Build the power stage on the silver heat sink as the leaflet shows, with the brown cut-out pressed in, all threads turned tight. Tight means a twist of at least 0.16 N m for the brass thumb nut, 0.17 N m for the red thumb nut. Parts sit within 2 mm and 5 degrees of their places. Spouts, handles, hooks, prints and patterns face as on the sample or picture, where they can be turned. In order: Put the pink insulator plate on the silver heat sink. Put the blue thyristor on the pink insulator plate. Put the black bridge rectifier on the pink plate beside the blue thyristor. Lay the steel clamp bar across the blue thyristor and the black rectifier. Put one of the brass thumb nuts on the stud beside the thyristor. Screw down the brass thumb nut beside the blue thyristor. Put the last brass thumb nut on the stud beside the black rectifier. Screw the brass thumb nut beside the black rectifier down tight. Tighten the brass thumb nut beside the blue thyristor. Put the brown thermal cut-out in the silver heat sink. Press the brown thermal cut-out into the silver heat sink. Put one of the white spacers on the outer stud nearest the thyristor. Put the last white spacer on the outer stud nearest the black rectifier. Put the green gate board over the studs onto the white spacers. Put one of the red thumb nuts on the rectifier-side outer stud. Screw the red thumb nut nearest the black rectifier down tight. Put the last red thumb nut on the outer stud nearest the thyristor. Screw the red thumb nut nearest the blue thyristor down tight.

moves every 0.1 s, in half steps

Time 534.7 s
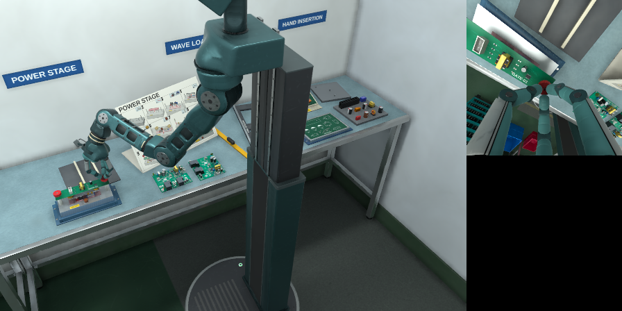C538 R373751544500600501578499563010t500487653i511507653m489507653e445710524

R499500502499390502500
R497504500500390500500
R498506499500404500500
R501510498500480500500
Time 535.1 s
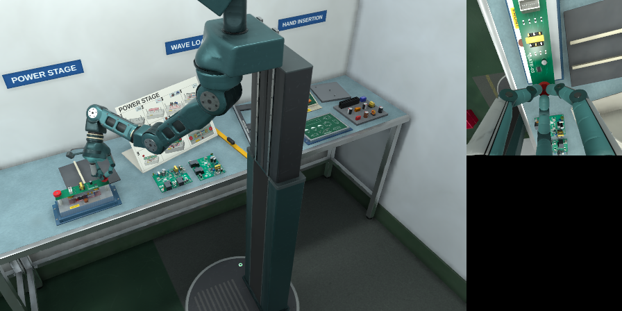C538 R373752544500600501519500598010t500487653i511506653m489507653e435700530

R503514500500564500500
R504516498500604500500
R504514498500612500500
R503514497498614499500
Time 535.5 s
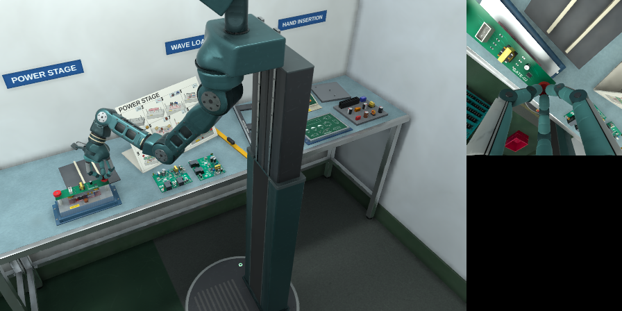C538 R373753544500600501579499561008t500487653i510506652m490506652e443708526

R501512498498614499500i501501501
R501506498500612500500
R498500499500598503500i502501501
R497494497500522503500
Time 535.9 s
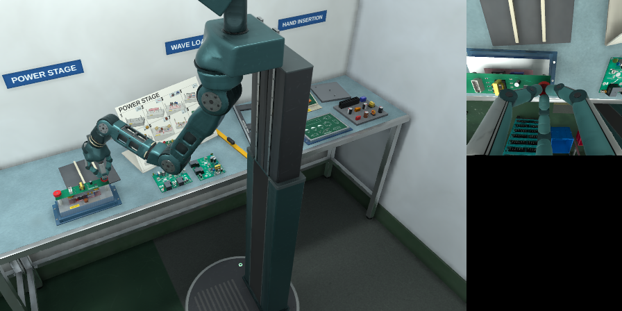C538 R373752544500600500600500495009t500487653i511506652m489506652e448713519

R498492499500440500500
R500494503500400500500
R497498503499392502500i499500500
R499500502499390502500
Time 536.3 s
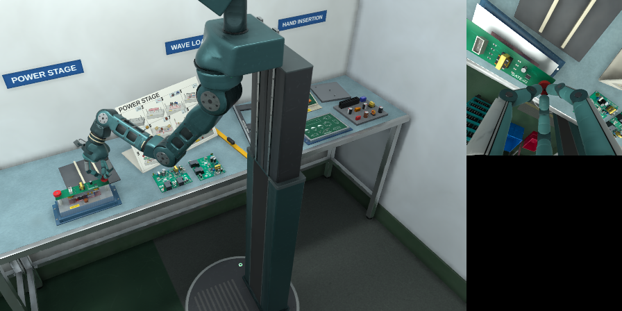C538 R373752544501600500578499562010t500487653i511507653m489507653e445709524

R499498502499390502500
R497502500500390500500
R498506499500398500500
R498504499499434502500
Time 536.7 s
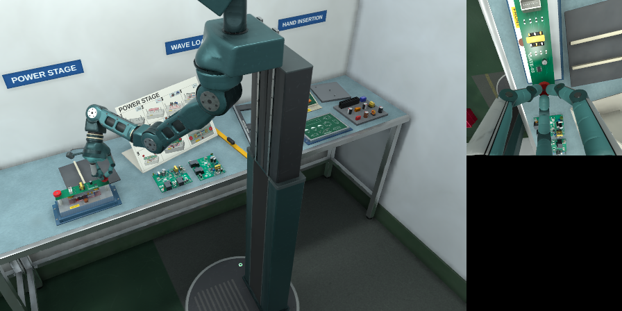C538 R373752544500600501520499598009t500487653i511506653m489507653e435699530

hold
hold
hold
hold
hold
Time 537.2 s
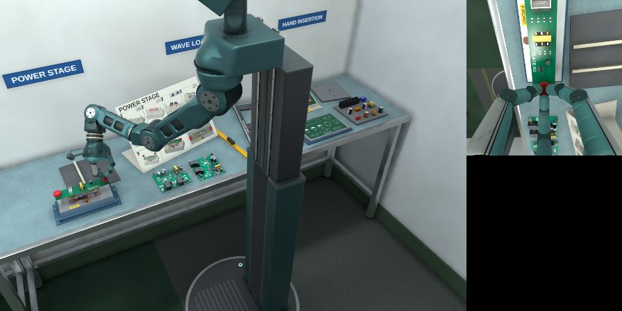C538 R373752544499600500509500600009t500487653i511506653m489507653e433698531

R499502502
hold
R500502500
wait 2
R500510500501544498500i501501500
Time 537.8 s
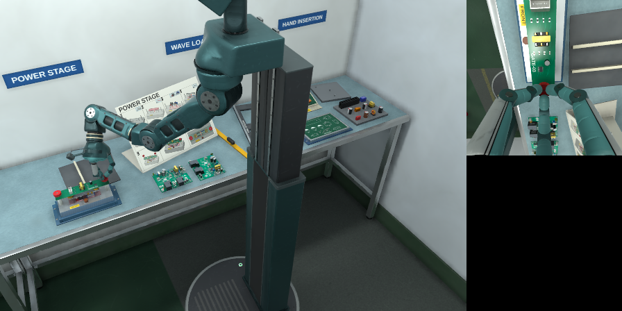C538 R373752544499600500510500600009t500487653i511506653m489506652e433698531

R503516500501590498500
R504516498500610500500
R504516498499612502500m500500501
R503516497497612500500
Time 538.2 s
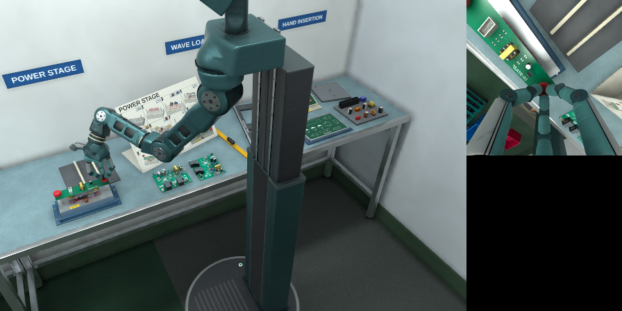C538 R373753544500600501573500568008t500487653i511506652m490506652e443708526

R501514496498612499500
R498508496500612500500t500501499
R497500497500596500500m499501501
R497496497500520500500i501501502m498501502
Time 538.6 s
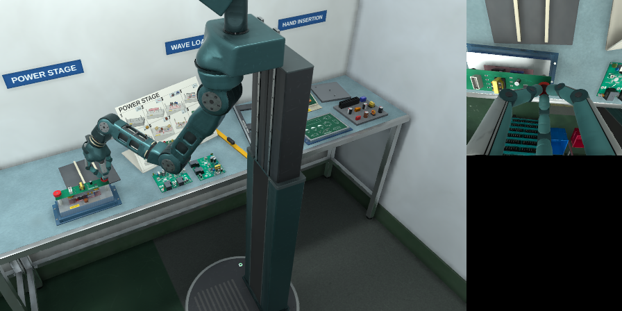C538 R373753544500600500600500497008t500487652i511506652m490506652e448713519

R498494499500438500500
R502496501500398500500i500500501m499500500
R499496502499390502500i499500499
R499498502499390502500t500499501
